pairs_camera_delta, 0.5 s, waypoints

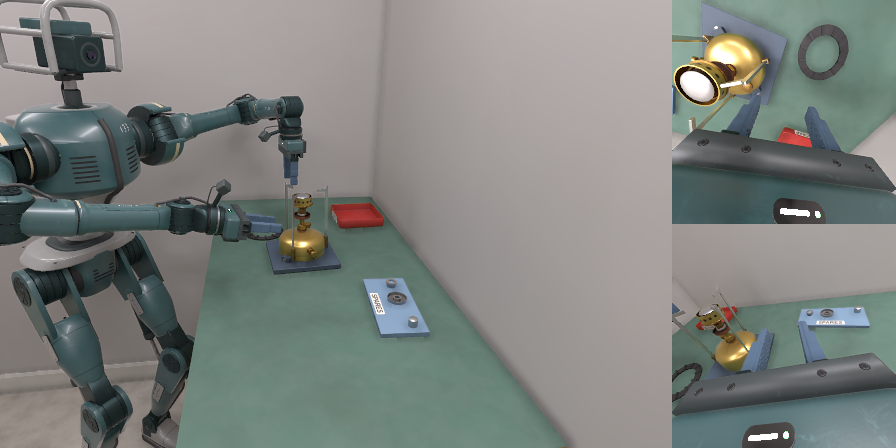R -148 1 1014, 88 8 47, 41 36 -84, 39. L -138 -141 1310, -4 92 39, -36 -37 86, 63. Base. Camera 590, 4 -92 -38

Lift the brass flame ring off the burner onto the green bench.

R: position x=+0 y=+0 z=+0 | L: position x=+51 y=+13 z=-79 rotation rx=+0.0 ry=+4.9 rz=+2.2 | base forward=+0 left=+0 turn_left=+0.0
